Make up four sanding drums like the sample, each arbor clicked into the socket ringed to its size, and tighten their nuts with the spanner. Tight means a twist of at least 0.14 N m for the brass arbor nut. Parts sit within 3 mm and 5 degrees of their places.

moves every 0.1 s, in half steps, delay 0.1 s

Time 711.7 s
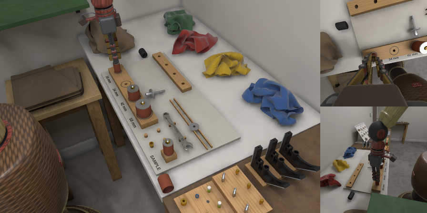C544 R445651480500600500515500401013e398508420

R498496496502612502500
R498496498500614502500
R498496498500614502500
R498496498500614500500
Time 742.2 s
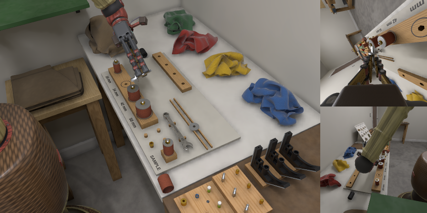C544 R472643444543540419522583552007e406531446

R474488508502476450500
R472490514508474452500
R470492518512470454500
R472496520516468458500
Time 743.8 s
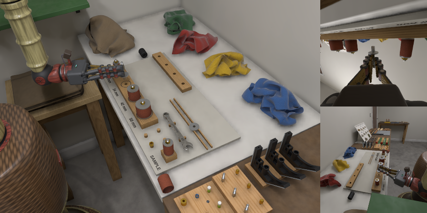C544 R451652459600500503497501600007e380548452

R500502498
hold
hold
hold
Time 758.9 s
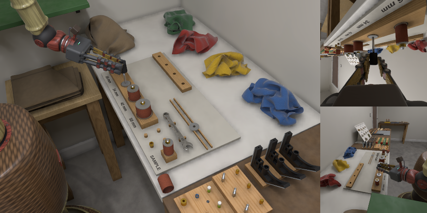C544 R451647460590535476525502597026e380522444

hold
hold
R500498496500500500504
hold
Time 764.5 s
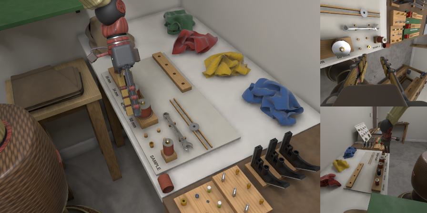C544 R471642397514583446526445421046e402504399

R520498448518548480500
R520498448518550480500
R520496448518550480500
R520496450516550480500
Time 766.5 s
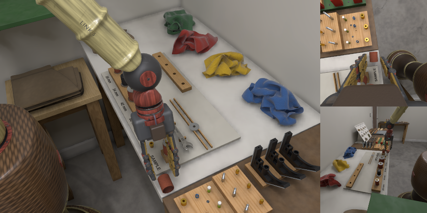C544 R488660358508597477405500467046e415511374

hold
hold
hold
R498498502
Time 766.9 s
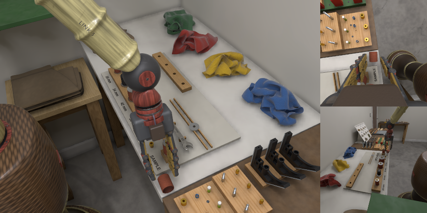C544 R488660358508597477406500467046e415511375

R498498504
hold
hold
hold
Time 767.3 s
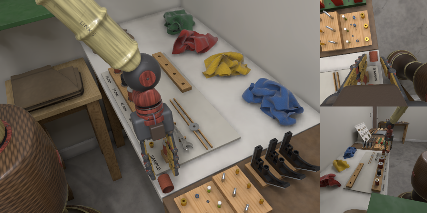C544 R488660358508597477406500467046e415512375

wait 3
R496508502
R496522504498500498500
R498534500
R502538494
R500532492
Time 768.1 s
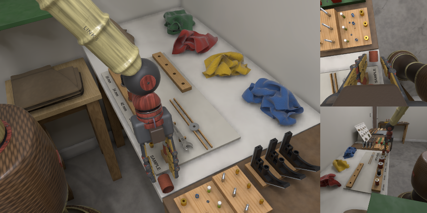C544 R488664358509597476406500467046e417514375

R500518494
R498504498
hold
hold
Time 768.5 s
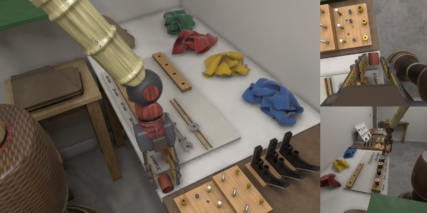C544 R489670357509597476406500467046e420517374

R498498500
R500498500500500500484
hold
R498496500
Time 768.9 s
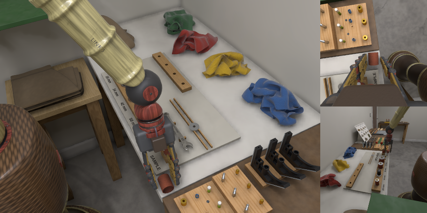C544 R488670357509597476406500467046e421517374

hold
hold
hold
hold
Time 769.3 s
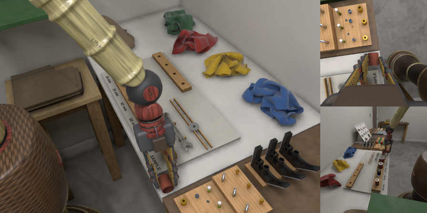C544 R489670357509597476406500467033e421517374

hold
R498496500500500500496
hold
hold
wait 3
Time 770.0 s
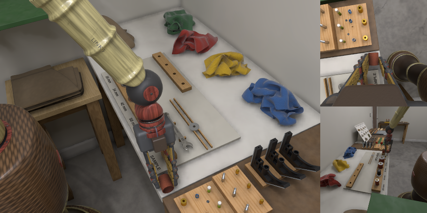C544 R489670357509597476406500467032e421517374

hold
R498484502
R496466502
R492440512506502500500
R488418522510504500500
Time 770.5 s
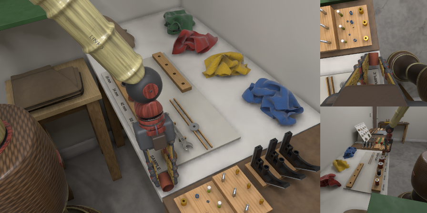C544 R489667357509597476406500467032e419516374

R484402536516506500500
R478402550522508500500
R472422570534512500500
R468446588542514500500
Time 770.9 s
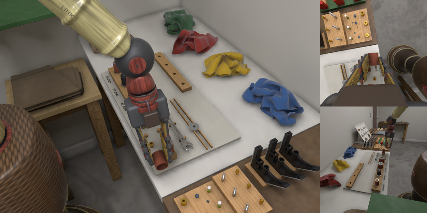C544 R485646366509599489404506472032e403502375

R463470602550516500500
R459484610554518498500
R457490610554518498500
R457490610554518498500
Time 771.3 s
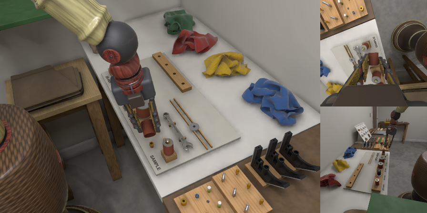C544 R477641388511597521402514488032e394500374

R457490612556518498500
R457490612556518498500
R459490610556518496500
R459494610556518496500
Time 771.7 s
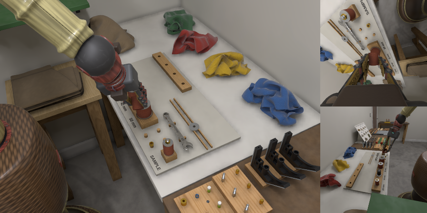C544 R470640408516585550401516505032e389502375

R459500608556518498500
R459502608554518498500
R459506608554520498500
R459510606554520496500
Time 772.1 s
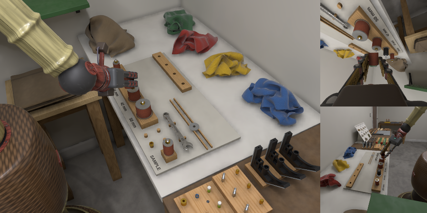C544 R462640432526560576404512523032e387510376

R461510596550518496500
R466512584544514498500
R476514554530510498500
R486518524516506500500e536540524
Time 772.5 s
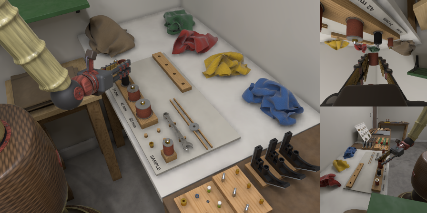C544 R454643454538529588408502539032e393526384

R494512506508502500500e528520514
Re516510506
hold
hold
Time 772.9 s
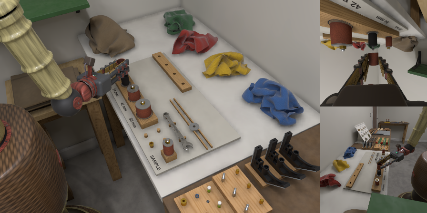C544 R453645456540524588409500541032e396528386

hold
hold
R500498496
hold
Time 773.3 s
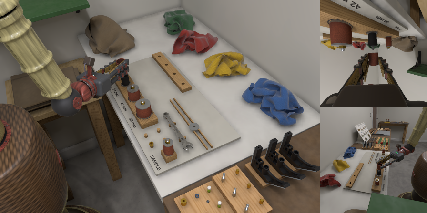C544 R453645456540524588409500541032e396528386

hold
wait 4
R500506498498500500500e512504506
R500516500498500502500
R500522502498500502500
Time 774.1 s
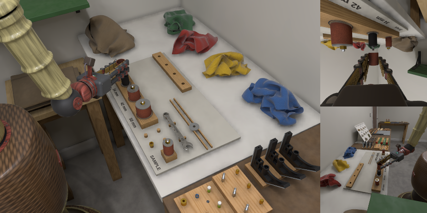C544 R453646456540525588409500541032e398529386

R498524500498500502500
R498518498
R498512498
hold
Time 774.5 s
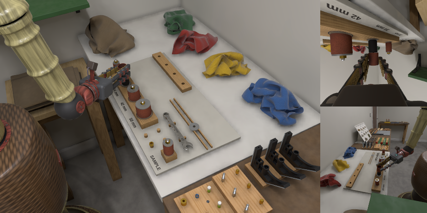C544 R453651456540526588409500541032e401532387

R498504498
hold
hold
hold
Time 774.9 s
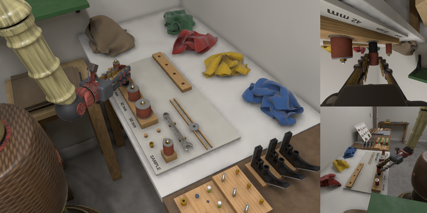C544 R453652456540526588409500541032e401533387

hold
hold
R500494498
hold
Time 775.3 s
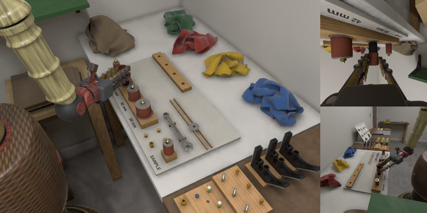C544 R453652456540526588409500541032e401532387

hold
hold
R498504498
R498512498
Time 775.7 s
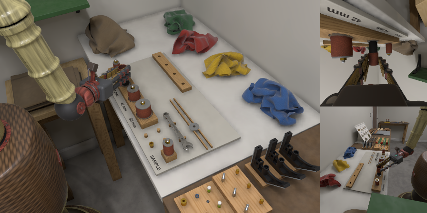C544 R453652456540526588409500541032e401533387

R498520498
R500522496
R498524496
R498522498
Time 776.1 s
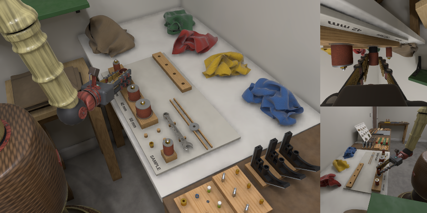C544 R453658456539526588409500541032e404537388

R498518498
R498510498
R500504496
R500498498500500500512
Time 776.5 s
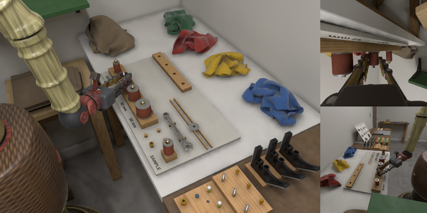C544 R453661456540526588409500541032e406540389

hold
hold
hold
hold
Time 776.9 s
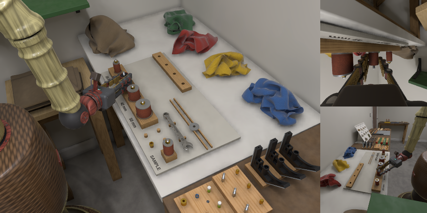C544 R453661456540526588409500541035e406540389

hold
hold
hold
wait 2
R494494486
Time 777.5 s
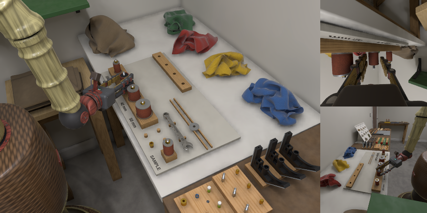C544 R453661456540526588409500541044e406540389

R488486472
R482466462
R482444460
R496422468496498500500
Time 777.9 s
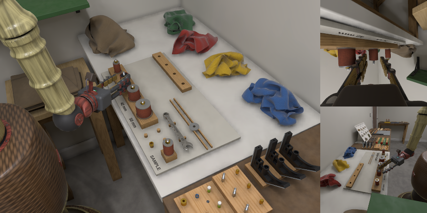C544 R451656451540527588409500541044e404537386

R516414476488492500500
R544442468472484500500
R570480452458476500500
R584500440450472500500
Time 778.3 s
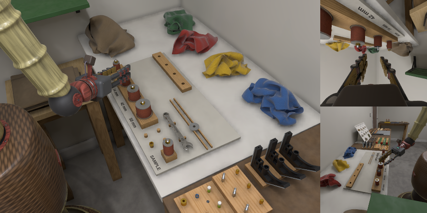C544 R458643443530542585405506531044e396518379

R588502436448472500500
R584500436446474498500
R584500436446474498500
R584500438448474498500
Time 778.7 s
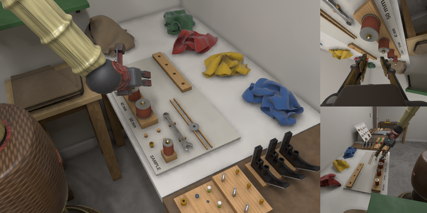C544 R474644432516568571401513510044e401512378

R586502438448472498500
R586500438446472498500
R586500438446474498500
R584498438446474498500
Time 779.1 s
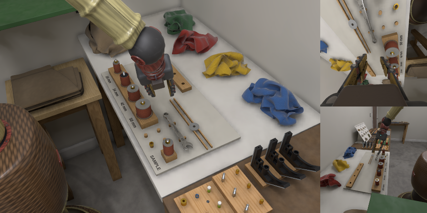C544 R492645419504590544402512484044e413508380

R584500438446474498500
R584506440448474498500
R574518446454476498500
R546548466470486498500
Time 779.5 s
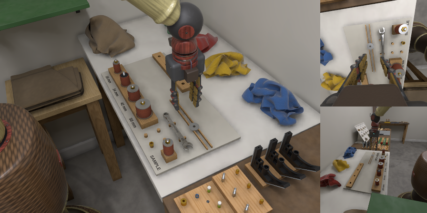C544 R509647406499600509407503462044e426512385

R516572488
R500566498496498498500
R498540500
R498516502
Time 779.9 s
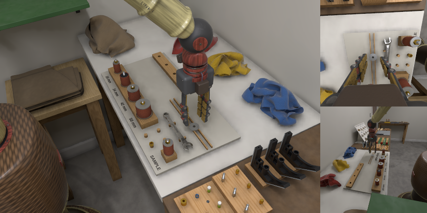C544 R513660403499600500409499458044e435521388

Re516498504
hold
hold
hold
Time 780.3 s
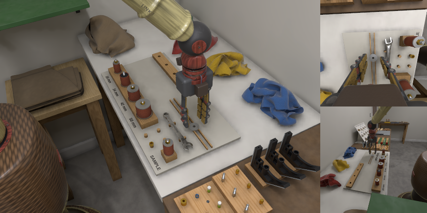C544 R513661403500600500409500458044e436520389

hold
hold
hold
hold
R498498502
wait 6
R498504500
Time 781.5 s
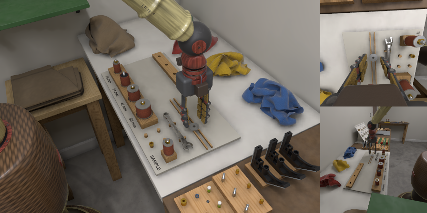C544 R513661403500600500409500458044e436521389

R498512502500500498500
R496520502
R496520502
R498516502
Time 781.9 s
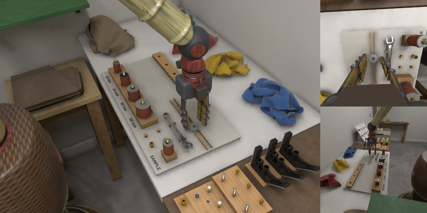C544 R513665404500600500409500458044e437522389

R500510500
R498504500
R496500500502500500500
R496498500502500500481
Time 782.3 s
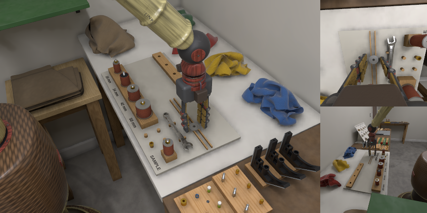C544 R513667404500600500409500458044e438524390

hold
hold
hold
R498496500
hold
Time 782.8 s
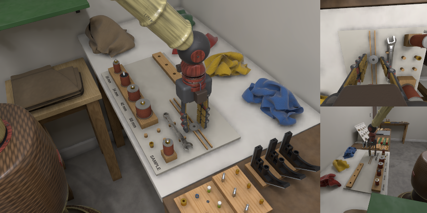C544 R513668404500600501409501458041e439524389

hold
hold
hold
R498496500500500500494
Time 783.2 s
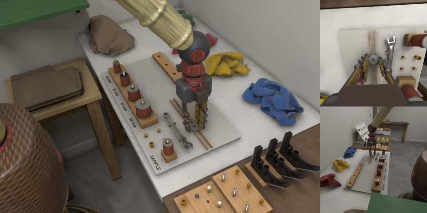C544 R513667404500600501409500458030e439524389

hold
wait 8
R498486498
R496472502
R482458514500494500500
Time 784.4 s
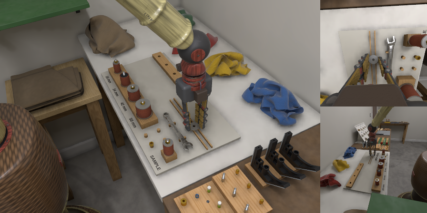C544 R513666404500600501409500458030e438523389

R464450530500486500500
R446454550498478500500
R432464564498472500500
R424472572500470500500
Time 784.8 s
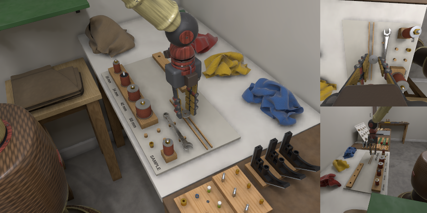C544 R503656414501600500417501445030e428514393

R424472570502468502500
R424472568500468502500
R426472568500468502500
R426472570500470502500
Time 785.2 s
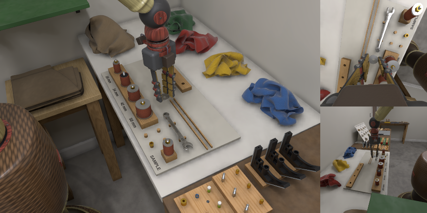C544 R489652427501600499430500429030e419509397

R426470568502470502500
R426472568502468502500
R424474568502468502500
R424480570500468502500
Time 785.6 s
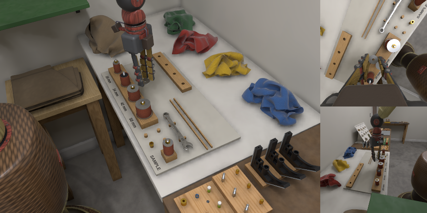C544 R473646442501600500448500415030e408504402

R426488568500468502500
R432494564502470502500
R440498554502476502500
R460504536502484502500
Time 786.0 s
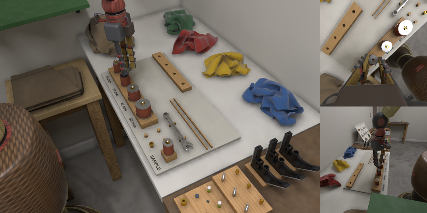C544 R458645456501600499468500405030e400502406

R480512516502492502500
R494510504
hold
hold
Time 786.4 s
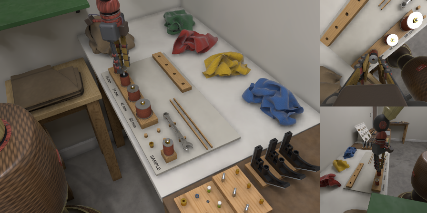C544 R454647460500600500473500404030e399503409

hold
hold
hold
R502496496500498500500
hold
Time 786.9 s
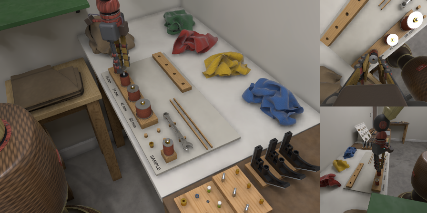C544 R454647460500600500473500404030e399503409

hold
hold
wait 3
R500506494
R500514494
